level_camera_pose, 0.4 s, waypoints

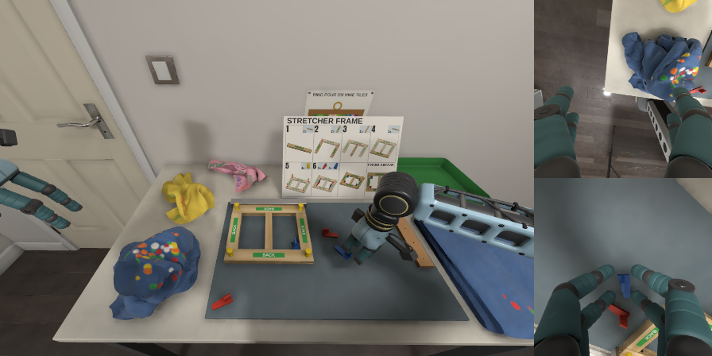R 245 491 259, 0 100 0, -84 -1 -55, 18, tips 19 -17 131, 19 17 131, -19 17 131, -19 -17 131. L -417 275 206, 0 100 0, 99 0 14, 112, tips 19 66 131, 19 -66 131, -19 -66 131, -19 66 131. Base. Camera 1358, 0 66 75, 100 0 0
R561623315500600500416499445018t500500500i500500500m500500500r500500500 L396569302500600500599500514112t500500500i500500500m500500500r500500500 B500500500

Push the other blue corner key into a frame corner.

R561630315500600500418500443019
